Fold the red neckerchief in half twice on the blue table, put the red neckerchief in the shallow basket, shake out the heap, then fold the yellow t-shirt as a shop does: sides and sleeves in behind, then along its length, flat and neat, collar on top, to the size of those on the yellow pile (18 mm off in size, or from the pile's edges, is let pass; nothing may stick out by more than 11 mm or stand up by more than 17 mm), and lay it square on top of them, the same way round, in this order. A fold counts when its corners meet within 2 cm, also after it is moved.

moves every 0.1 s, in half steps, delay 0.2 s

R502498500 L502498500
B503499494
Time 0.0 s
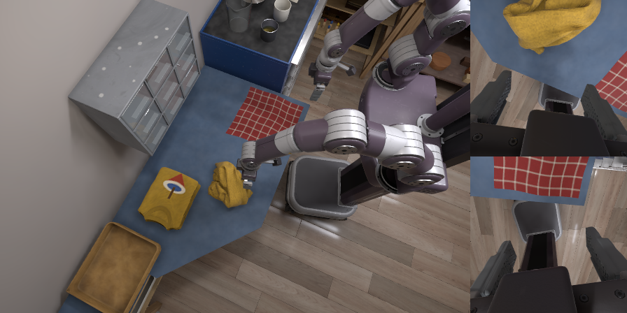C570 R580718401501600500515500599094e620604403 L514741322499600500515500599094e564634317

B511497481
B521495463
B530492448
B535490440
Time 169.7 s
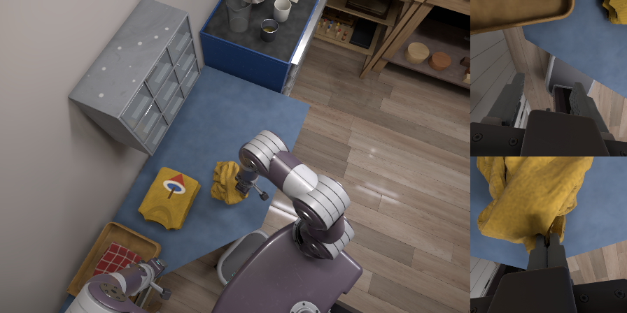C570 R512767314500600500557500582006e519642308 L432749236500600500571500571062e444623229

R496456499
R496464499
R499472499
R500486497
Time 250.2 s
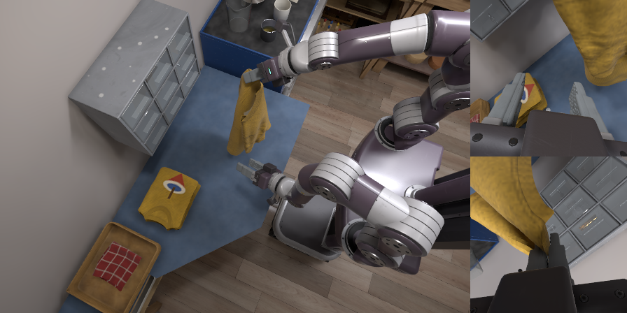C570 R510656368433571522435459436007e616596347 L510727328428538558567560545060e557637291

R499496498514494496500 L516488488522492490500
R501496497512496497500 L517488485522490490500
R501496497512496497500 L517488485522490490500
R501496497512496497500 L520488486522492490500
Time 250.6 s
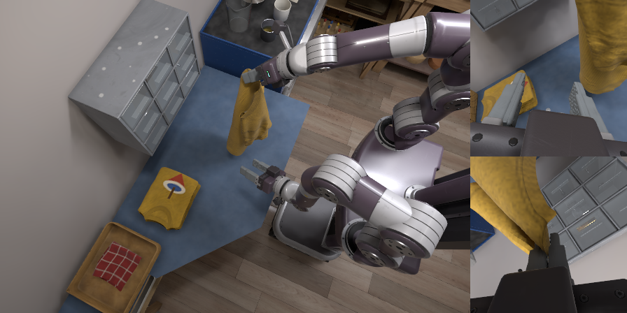C570 R510656368434570526437467430007e615597347 L514725325427534559567546558060e558637290

R499496498512496497500 L519488484524492489500
R499496498510496498500 L517486485523492492500
R499496498508498498500 L516488486521494492500
R502496499508498498500 L516488488518494491500
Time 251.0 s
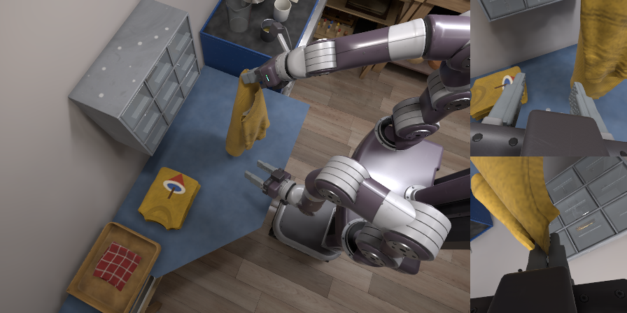C570 R509656367435570530439475425007e614597346 L518722322425529560566528569060e559637289

R502498499507498497500 L515488489516494492500
L513490490514496493500
R502498499504498498500 L510490493512496497500
L506494495506498499500
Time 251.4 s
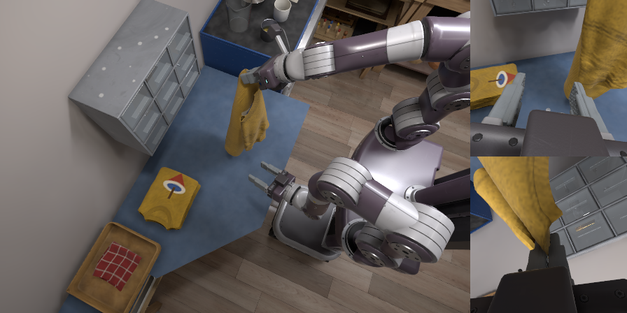C570 R509656367436570532439479424007e613597346 L520720320425527560565517574060e560636288

hold
L502498499500500500500
hold
hold
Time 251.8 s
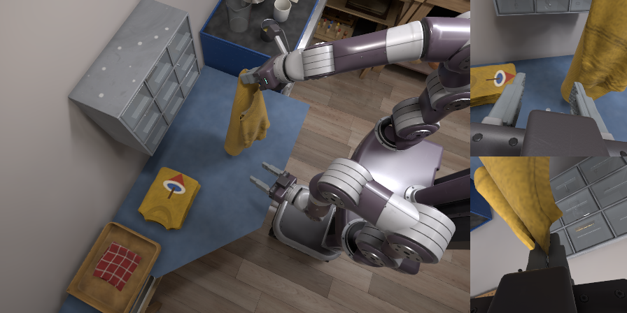C570 R509656367436569532439480423007e613597346 L521720319424526560564514575060e561637288

hold
hold
hold
hold
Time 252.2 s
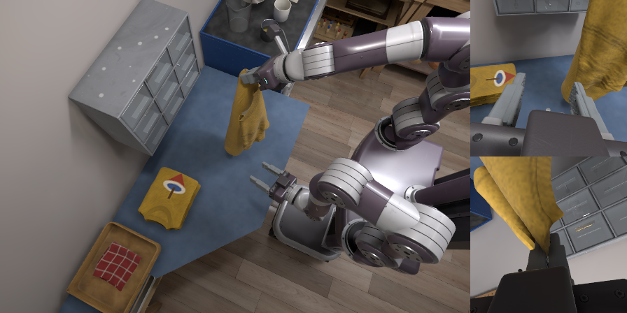C570 R509656367436569532439480423007e613597346 L521720319424526560564514575060e561637288

hold
hold
hold
hold
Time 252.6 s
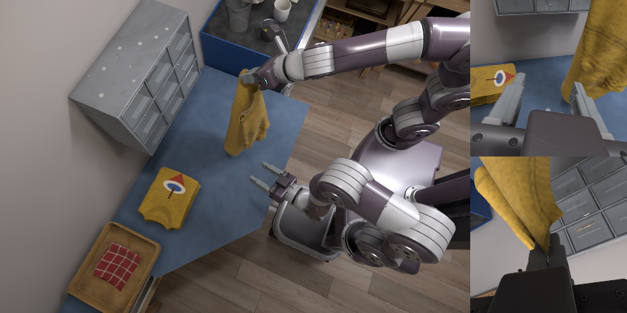C570 R509656367436569532439480423007e613597346 L521720319424526560564514575060e561637288

hold
hold
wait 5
Re502510499 L496494495504508498500
L491488491505514497500
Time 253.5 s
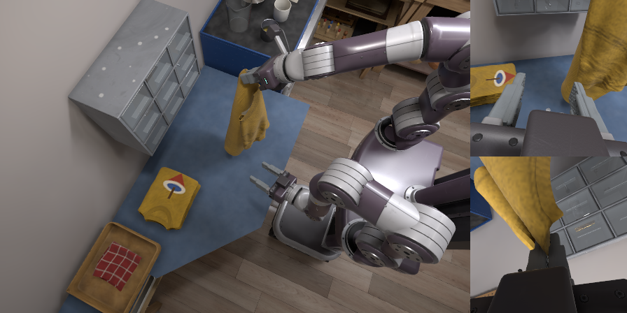C570 R509656367436569532439480423007e613597346 L521720319424526560564514575060e561637288

L487482486506520499500
L485478487508524498500
L483478488508526498500
L482478491508528498500
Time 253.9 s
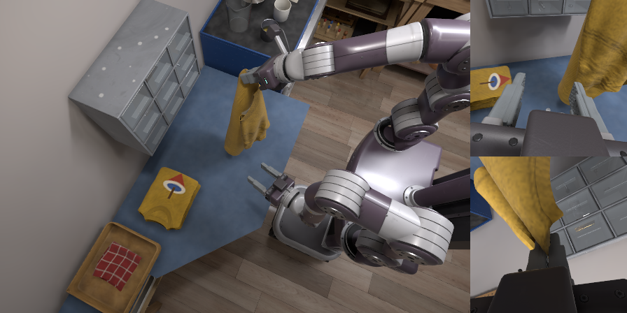C570 R509656367436569532439480423007e613598346 L518716317434524571575510566060e555634276

L481476493510530498500
L481476493511530499500
L484476494509532500500
L486478498508532498500
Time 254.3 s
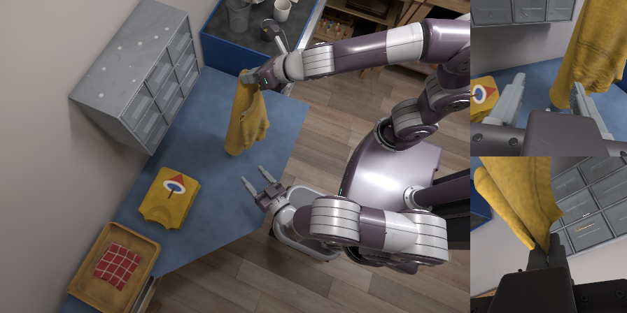C570 R509656367436569532439480423007e613598346 L513712315451519585587505549060e550633264

L487478500508530498500
L488480503508528498500
L488480508508528498500
L490480511508530498500
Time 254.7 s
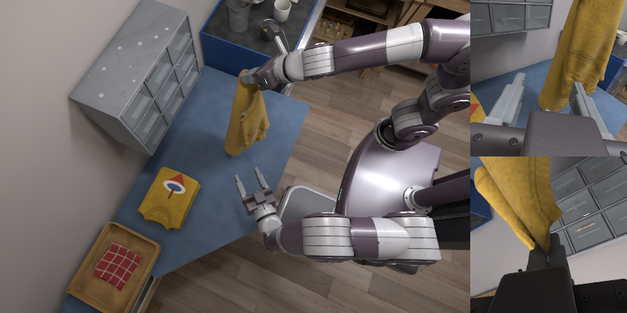C570 R509656367436569532439480423007e613598346 L510708315469515594595502531060e545633259

L491480518509532500500
L491482524509532500497
L493482528508534498500
L494480529508536498496
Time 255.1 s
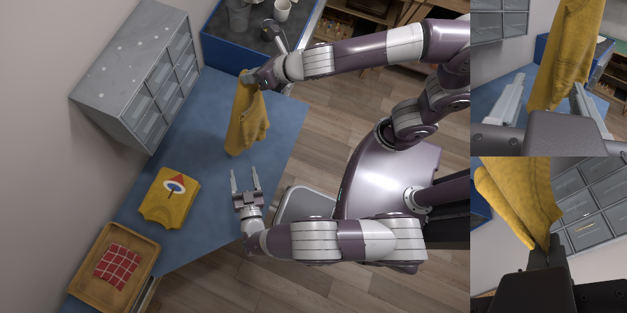C570 R509656367436569532439480423007e613598346 L507704318492509599600500508060e539637260

L495480531508536498500
L495482531508534498500
L496484533509532500500
L497484532508530498496
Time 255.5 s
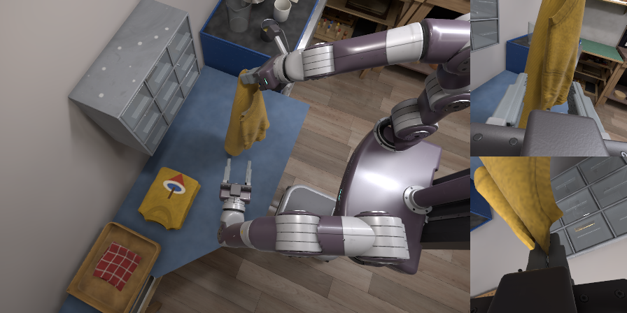C570 R509656367436569532439480423007e613598346 L505700324519504598598499481055e532643264

L498486529506528499500
L499488527506524499500
L500490524504520500500
L502492519504514500500
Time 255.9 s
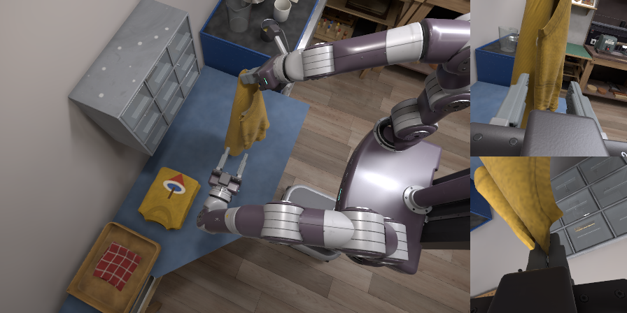C570 R509656367436569532439480423007e613598346 L504698331543498590590500457051e527651270

L503494512502508499500
hold
hold
hold
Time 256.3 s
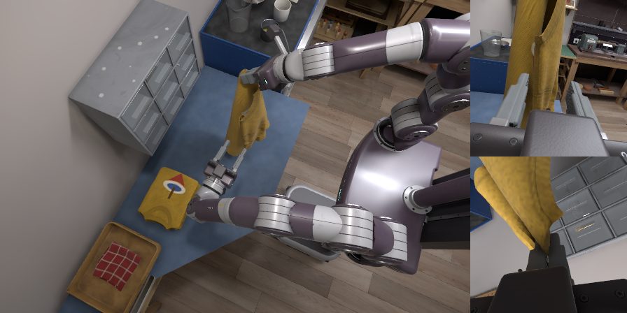C570 R509656367436569532439480423007e614598346 L503697334550497587587500450051e525654273

L502498508503502501500
L504498518503506501500
L506498528500510500500
L508498532499510498500
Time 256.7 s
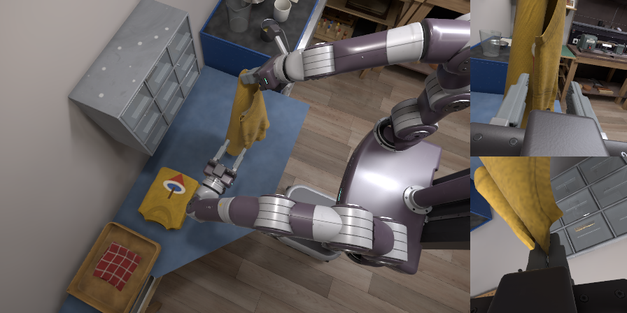C570 R509656367436569532439480423007e613598346 L504697336552496586586501448051e525655274

L510496531502510499500
L512498530502510499500
L514498529502508499500
L514498529502506499500
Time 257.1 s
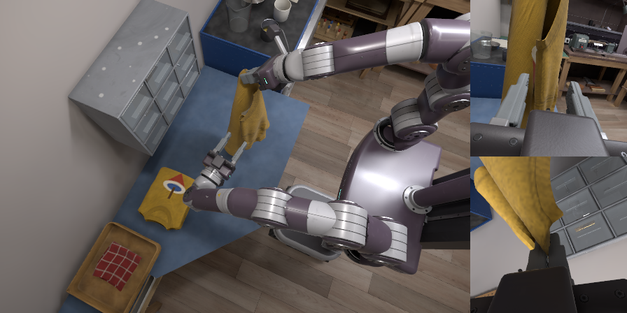C570 R509656367436569532439480423007e614598346 L505696342558495582582500442051e524659280

L516496530502506499500
L520498528500506500500
L524498527500506500500
L523496525502504499500
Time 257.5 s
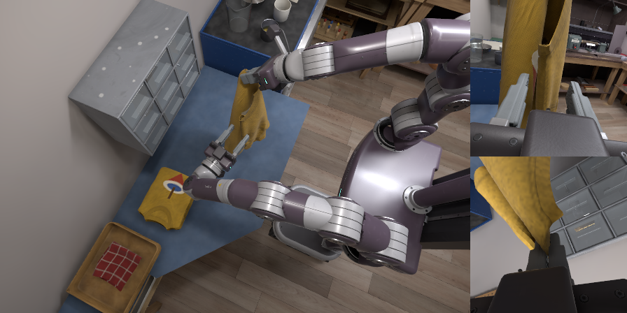C570 R509656367436569532439480423007e614598346 L508696348562494578578500438051e525661284

L520496519502504499500
L515498513
L508498507
hold
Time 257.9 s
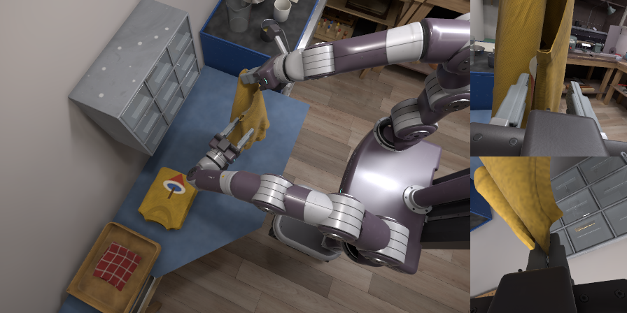C570 R509656367436569532439480423007e614598346 L512696354565493576576500435051e526661288

L504498498
L504498498500500500491
hold
L502498499
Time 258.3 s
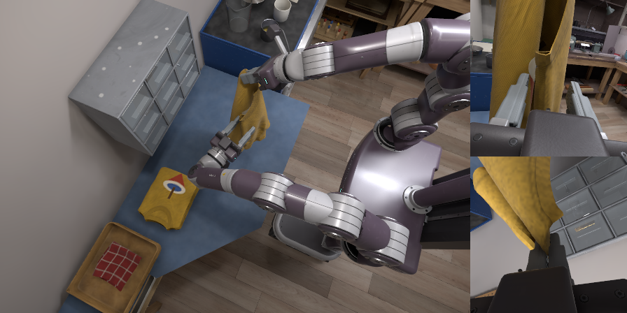C570 R509656367436569532439480423007e614598346 L512696354565493576576500435042e526661288

hold
hold
L502498499500500500483
hold
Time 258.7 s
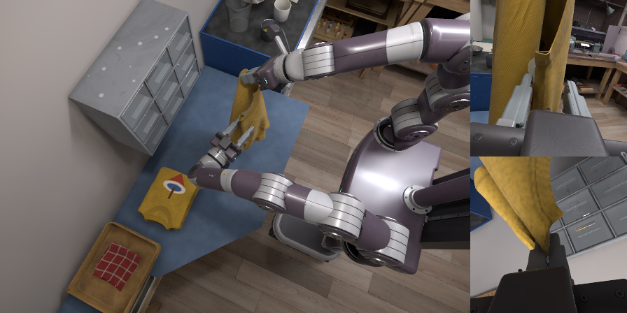C570 R509656367436569532439480423007e614598346 L512696354565493576576500435042e526661288

hold
L504498500500500500484
hold
L502498499
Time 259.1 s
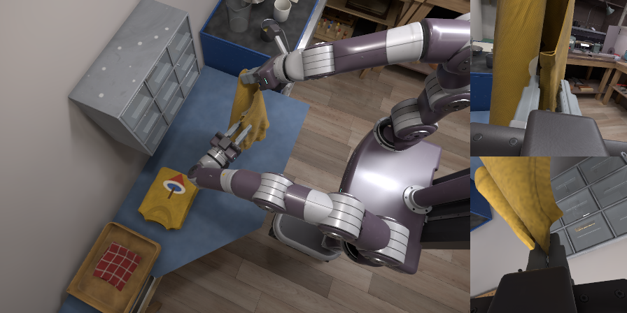C570 R509656367436569532439480423007e614598346 L512696354565493576576500435008e526661288

hold
hold
hold
hold
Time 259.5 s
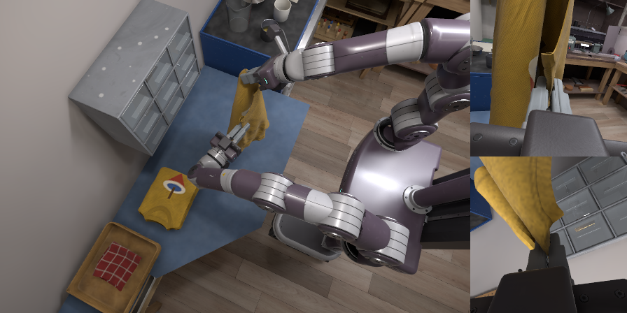C570 R509656367436569532439480423007e614598346 L512696354565493576576500435008e526661288

hold
hold
hold
hold
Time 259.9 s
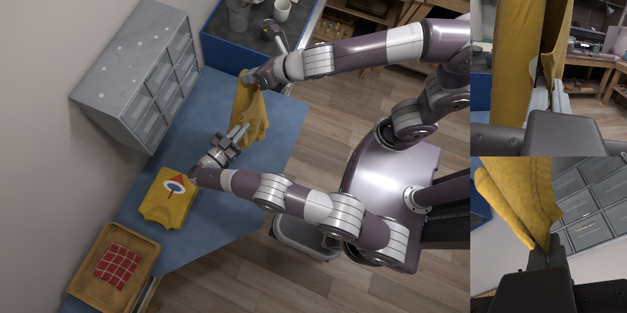C570 R509656367436569532439480423007e614598346 L512696354565493576576500435008e526661288

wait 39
L503498501500500500495
hold
hold
hold
hold
hold
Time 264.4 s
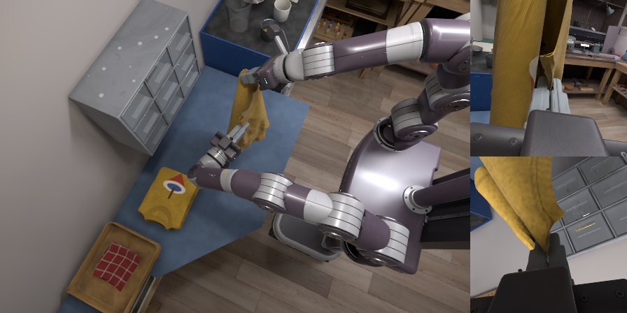C570 R509656367436570532439480423007e614598346 L512696354565493576576500435006e526661288

hold
hold
hold
hold
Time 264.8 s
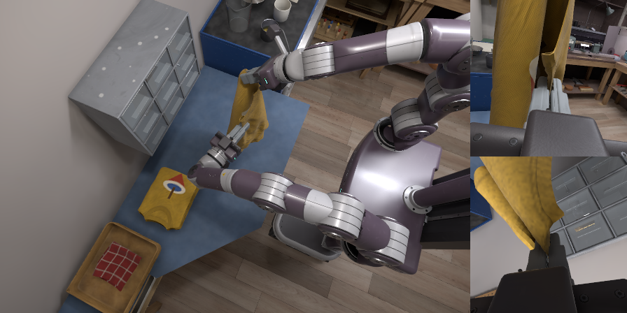C570 R509656367436569532439480423007e614598346 L512696354565493576576500435006e526661288

hold
hold
hold
hold
hold
hold
hold
hold
hold
hold
hold
hold
hold
hold
hold
L502498499
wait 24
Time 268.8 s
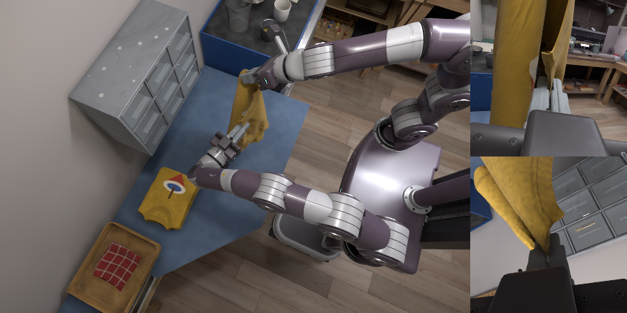C570 R509656367436569532439480423007e614598346 L512696354565493576576500435006e526661288

hold
hold
hold
hold
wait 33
